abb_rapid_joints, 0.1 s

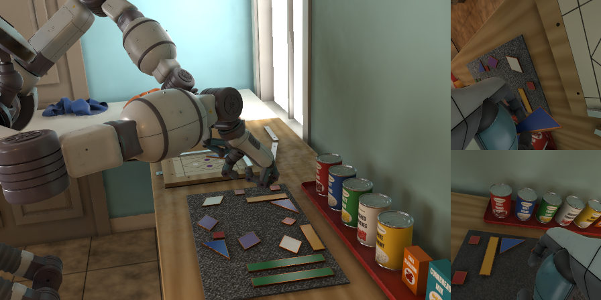R joints 142 69 -103 99 87 -71 62, 765 -404 112, -19 34 -92, 87 -38 -32, 29, tips 24 24 133, 25 92 135, 9 54 93. L joints 169 4 -139 103 58 -9 -25, 812 -171 147, 91 -18 -37, 39 68 62, 4, tips 25 -37 133, 27 -75 135, 8 -47 84. Torso joints 294. Camera 448 -1509 641, 22 91 -35, 97 -26 -6
T_ROB_R: MoveAbsJ [142.1,68.7,-102.8,99.4,87.2,-71.3,61.6], vmax, fine, tool0;
T_ROB_R: g_MoveTo 28.9;
T_ROB_R: Set_thumb [23.9,24.0,133.3];
T_ROB_R: Set_index [24.7,92.3,134.9];
T_ROB_R: Set_middle [8.7,54.3,92.8];
T_ROB_L: MoveAbsJ [168.6,4.3,-138.8,103.1,58.5,-9.3,-25.3], vmax, fine, tool0;
T_ROB_L: g_MoveTo 4.3;
T_ROB_L: Set_thumb [24.5,-36.5,132.6];
T_ROB_L: Set_index [26.5,-75.0,135.0];
T_ROB_L: Set_middle [8.0,-47.4,83.8];
Set_torso [293.7];

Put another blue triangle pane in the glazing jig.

T_ROB_R: MoveAbsJ [141.9,71.1,-103.1,102.3,84.9,-69.8,60.7], vmax, fine, tool0;
T_ROB_R: g_MoveTo 29.3;
T_ROB_R: Set_thumb [23.9,23.9,133.3];
T_ROB_R: Set_index [24.7,92.4,134.8];
T_ROB_R: Set_middle [8.7,54.3,92.9];
T_ROB_L: MoveAbsJ [169.9,3.7,-140.3,102.5,83.0,-7.2,-44.7], vmax, fine, tool0;
T_ROB_L: g_MoveTo 0.0;
T_ROB_L: Set_thumb [25.9,-48.1,127.8];
T_ROB_L: Set_index [28.8,-62.0,128.6];
T_ROB_L: Set_middle [8.0,-47.4,83.9];
